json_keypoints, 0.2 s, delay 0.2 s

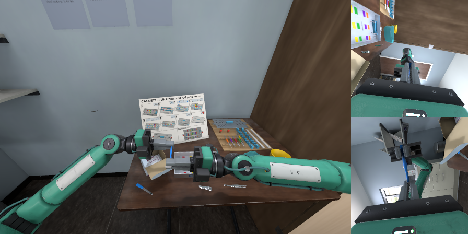R 385 4 988, 7 100 0, 0 0 -100, 6. L 467 1 988, -6 -100 0, -1 0 100, 5. Base. Camera 145 -4 1296, 86 -3 -50, -4 -100 0
{"right": {"points": [377.0, -115.9, 988.0, 385.4, 3.9, 1000.8, 385.5, 3.8, 975.2]}, "left": {"points": [474.1, 120.8, 988.6, 466.7, 0.9, 1000.6, 467.0, 1.0, 975.7]}, "base": [0.0, 0.0, 0.000]}

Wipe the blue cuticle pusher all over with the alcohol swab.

{"right": {"points": [401.8, -118.0, 988.4, 411.3, 1.6, 1002.0, 411.3, 1.6, 974.9]}, "left": {"points": [472.5, 120.6, 988.0, 463.8, 0.9, 997.5, 464.1, 0.9, 977.2]}}
